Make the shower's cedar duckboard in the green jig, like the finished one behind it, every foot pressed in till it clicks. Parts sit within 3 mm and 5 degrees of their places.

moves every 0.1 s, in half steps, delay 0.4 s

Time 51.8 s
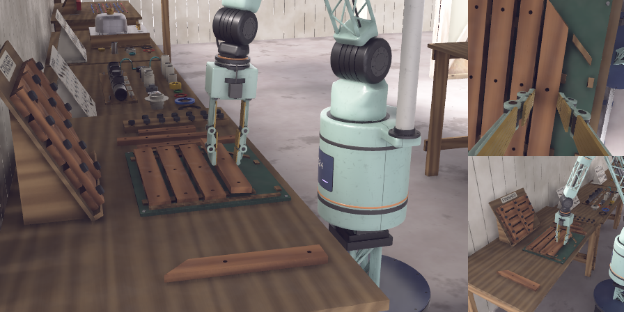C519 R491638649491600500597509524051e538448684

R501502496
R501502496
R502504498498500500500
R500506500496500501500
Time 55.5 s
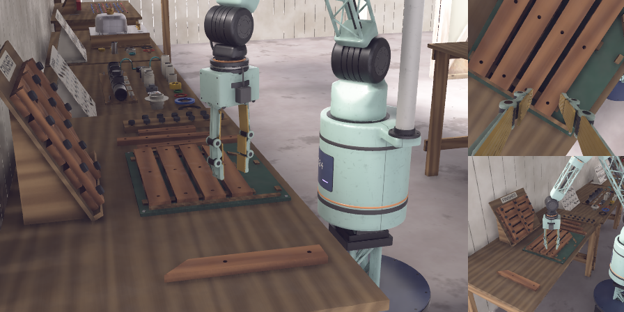C519 R496634610500600502573499568062e540456664

R511502387496458501500
R513502387496458499500
R513500387496460499500
R511500386494460501500
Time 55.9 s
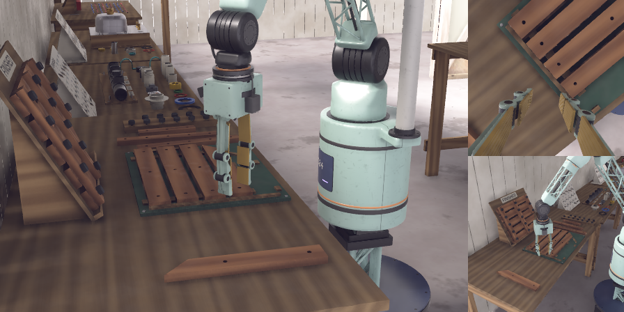C519 R499634586500600502551498586062e542463651

R511502387494460501500
R511502387496460499500
R511502391496460499500
R511502400496464501500
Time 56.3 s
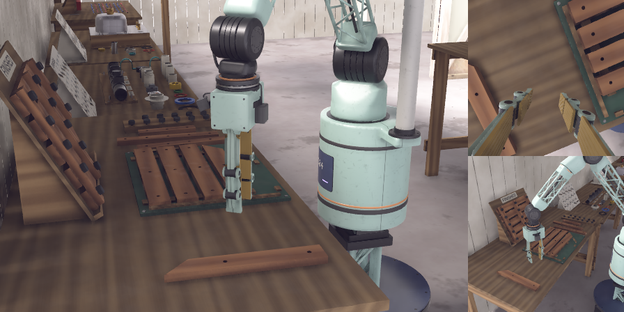C519 R501634563500600502523498597062e543472638

R509508418494470501500
R505514435494476501500
R502520455494484501500
R502522471496490501500
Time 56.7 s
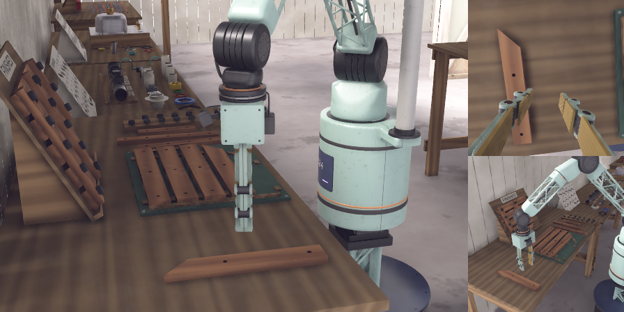C519 R504634541500600502495498600062e544483626

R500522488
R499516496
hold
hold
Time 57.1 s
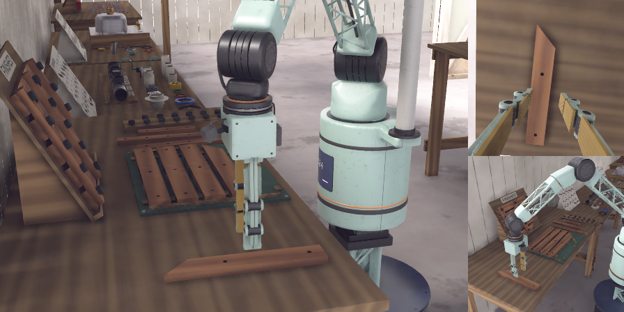C519 R505637528500600501480499598062e544490619

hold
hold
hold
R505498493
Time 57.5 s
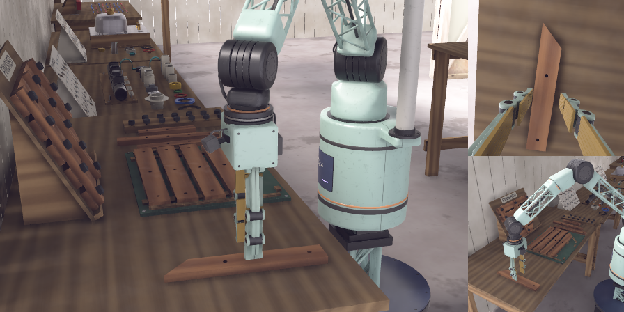C519 R505639527500600500478500598062e544491619

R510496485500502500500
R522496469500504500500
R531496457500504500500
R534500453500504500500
